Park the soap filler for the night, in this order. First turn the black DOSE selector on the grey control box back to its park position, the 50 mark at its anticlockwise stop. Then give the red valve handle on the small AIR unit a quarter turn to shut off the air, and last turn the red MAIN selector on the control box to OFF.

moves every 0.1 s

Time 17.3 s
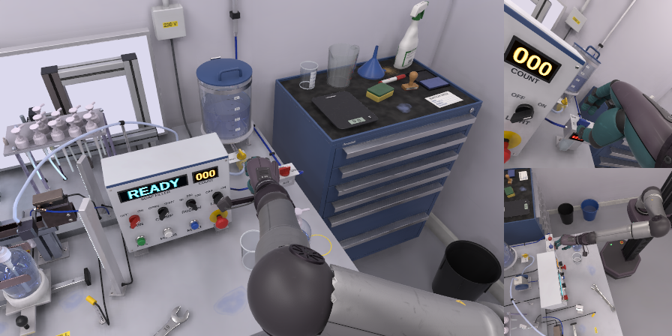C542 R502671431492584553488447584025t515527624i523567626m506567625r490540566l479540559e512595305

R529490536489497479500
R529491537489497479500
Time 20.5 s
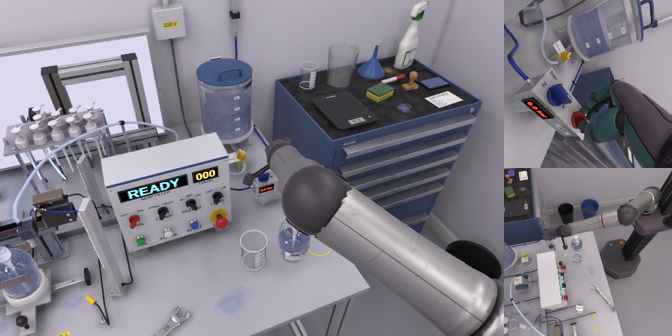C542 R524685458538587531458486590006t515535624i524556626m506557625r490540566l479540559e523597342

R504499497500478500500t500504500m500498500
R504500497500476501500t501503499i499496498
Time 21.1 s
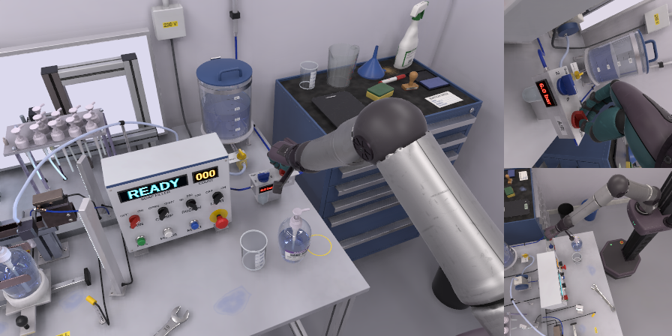C542 R524685457522587543426487566003t515538624i524556626m506555624r490540563l479540557e549580358

R503500497500475500500i498489497r500500497l501501498
R504500497500475501500i498489496l501501498
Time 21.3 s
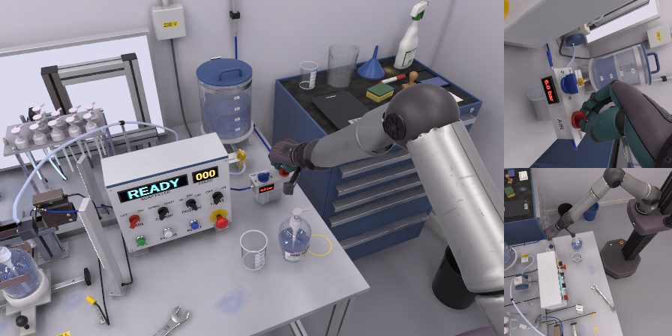C542 R524685457516587546417487554003t515537624i524555626m506555624r490540561l479540556e562578364

R503500497500477501500i498490496r500500497l500501498
R503500497499479501500
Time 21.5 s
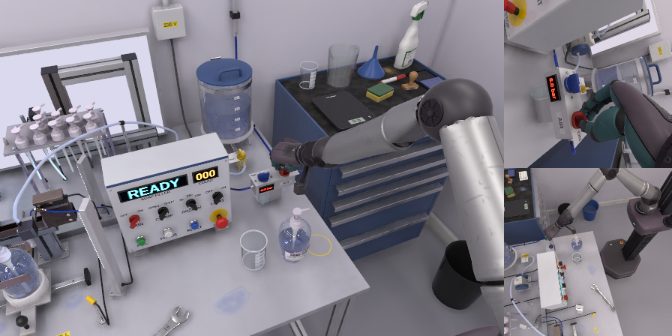C542 R524685457509587548410486542003t514537624i523555626m506555624r490540560l479541554e577579370

R503500498499480500500r500501497l500500498
R503500498500481500500
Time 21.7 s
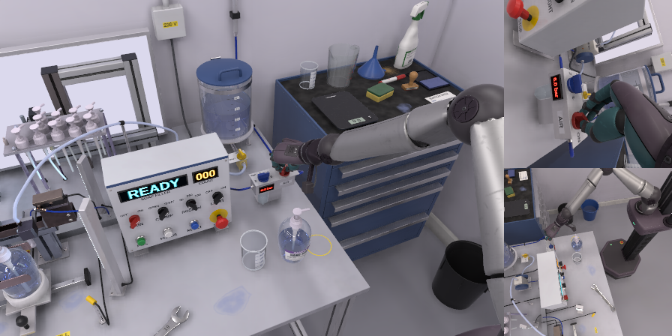C542 R524685457504588548406487532003t513537624i523554625m506555624r490541558l479541553e592584375

R504499499500482500500r500501498l500501498
R504498500500481500500e573582512
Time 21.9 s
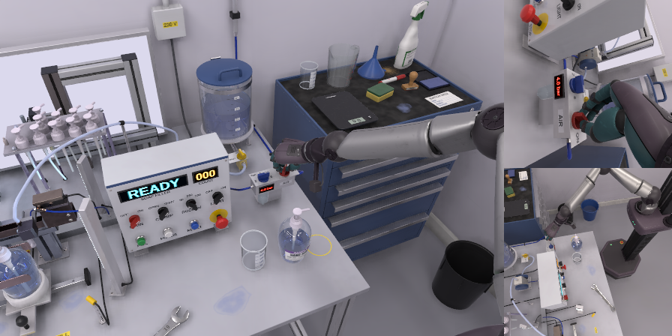C542 R524685457499588548403487522003t513537624i523554625m506555624r490541557l478541552e607594378

R504498500500478501500e558587506
R505498500500476501500m500495498r499501499l500500499e538581502
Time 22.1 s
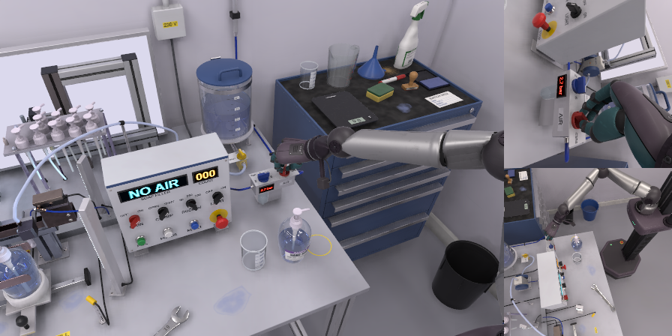C542 R524685457493588548401487509003t514537624i523555625m506555624r490541557l478542552e618609380

R505498500500475501500
R504498500500476501500
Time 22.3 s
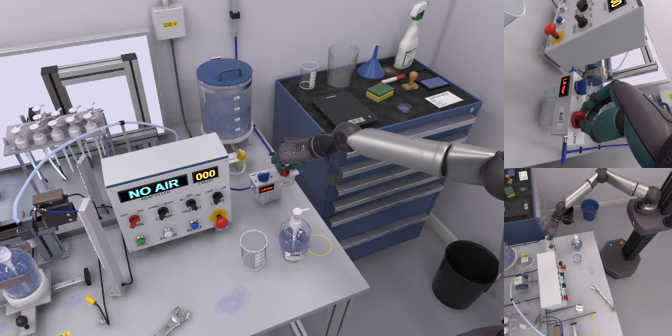C542 R524685457485588546401486495003t514537624i523555626m506555625r490542556l478542551e623621380

R504498500500476501500
R504498500500476501500
